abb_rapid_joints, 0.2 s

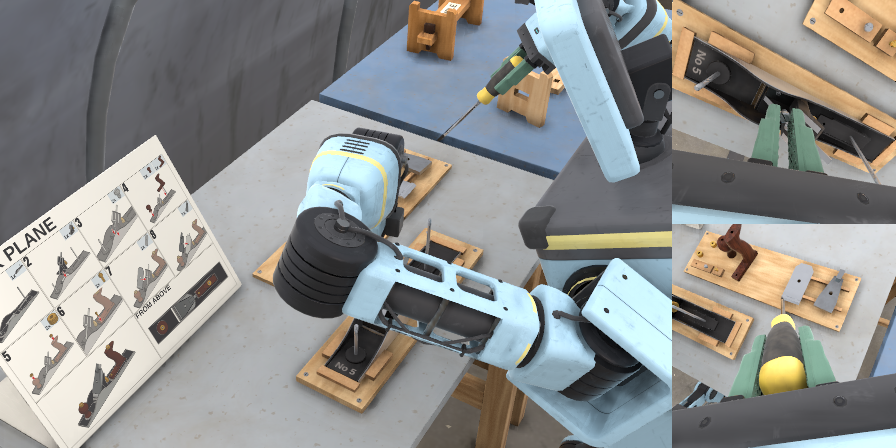R joints 79 76 -15 133 -83 86 19, 417 -298 264, 53 37 -77, 57 -82 0, 29. L joints 142 32 -109 113 -72 77 91, 439 117 130, 1 0 -100, 25 -97 0, 10. Torso joints 407. Base. Camera -51 990 1025, 42 -65 -63, -84 -54 0
T_ROB_R: MoveAbsJ [78.6,75.9,-14.8,133.3,-83.1,85.5,19.5], vmax, fine, tool0;
T_ROB_R: g_MoveTo 29.2;
T_ROB_L: MoveAbsJ [141.9,31.5,-109.1,113.2,-72.4,77.4,90.9], vmax, fine, tool0;
T_ROB_L: g_MoveTo 9.8;
Set_torso [406.8];
Set_base [0.0,0.0,0.0];

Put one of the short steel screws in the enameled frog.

T_ROB_R: MoveAbsJ [78.6,75.9,-14.8,133.2,-83.2,85.5,19.4], vmax, fine, tool0;
T_ROB_R: g_MoveTo 0.0;
T_ROB_L: MoveAbsJ [141.0,33.9,-109.4,121.5,-75.2,75.7,85.5], vmax, fine, tool0;
T_ROB_L: g_MoveTo 6.0;
Set_base [0.0,-0.2,0.0];
